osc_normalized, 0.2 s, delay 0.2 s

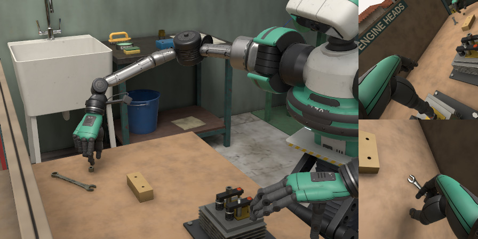R 534 -504 834, -1 0 -100, 82 58 -1, 14, tips 15 26 125, 15 67 125, 6 44 74, -10 40 66, -21 39 60. L 503 188 966, 24 -25 -94, -57 75 -35, 96, tips 15 12 123, 21 -106 124, 4 -106 125, -13 -107 122, -28 -104 102. Base. Camera 1060 577 1441, -58 -72 -38, -78 63 -2

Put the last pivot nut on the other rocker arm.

[-0.002, -0.014, -0.037, -0.002, 0.000, 0.010, 0.70, 0.000, 0.000, 0.000, 0.000, 0.000, 0.000, 0.000, 0.000, 0.000, 0.000, 0.000, 0.000, 0.000, 0.000, 0.000, 0.000, 0.000, 0.000, 0.000, 0.000, 0.000, -1.00, 0.000, 0.000, 0.000, 0.000, 0.000, 0.000, 0.000, 0.000, 0.000, 0.000, 0.000, 0.000, 0.000, 0.000, 0.000, 0.000, 0.000, 0.000]
